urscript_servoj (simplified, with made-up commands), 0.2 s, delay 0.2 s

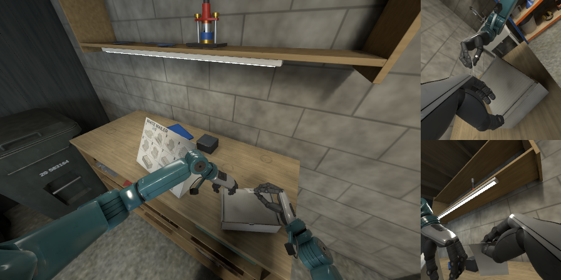R joints -4 15 -12 95 137 -27 -77, 455 -101 186, 45 85 -26, 73 -19 65, 0, tips 18 40 123, 26 48 125, 5 55 124. L joints 43 21 -53 90 58 -65 -38, 465 30 131, 17 2 -98, -13 99 0, 37, tips 15 -21 125, 21 -73 125, 4 -73 126. Torso joints 453. Base. Head 11 37. Camera 114 17 674, 78 16 -61, 20 -98 0
right: servoj([-0.0743, 0.2532, -0.2089, 1.6562, 2.3948, -0.4743, -1.3422])
right: rq_move(255)
right: set_thumb([0.018, 0.040, 0.123])
right: set_index([0.026, 0.048, 0.125])
right: set_middle([0.005, 0.055, 0.124])
left: servoj([0.7510, 0.3679, -0.9181, 1.5783, 1.0074, -1.1352, -0.6692])
left: rq_move(157)
left: set_thumb([0.015, -0.021, 0.125])
left: set_index([0.021, -0.073, 0.125])
left: set_middle([0.004, -0.073, 0.126])
set_torso([0.453])
set_base([0.000, 0.000, 0.0000])
set_head([0.2007, 0.6502])

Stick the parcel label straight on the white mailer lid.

right: servoj([-0.0888, 0.2350, -0.2022, 1.6430, 2.3672, -0.4481, -1.3689])
right: set_thumb([0.020, 0.056, 0.117])
right: set_index([0.019, 0.035, 0.118])
right: set_middle([0.005, 0.051, 0.122])
left: set_index([0.021, -0.072, 0.125])
set_head([0.1996, 0.6524])
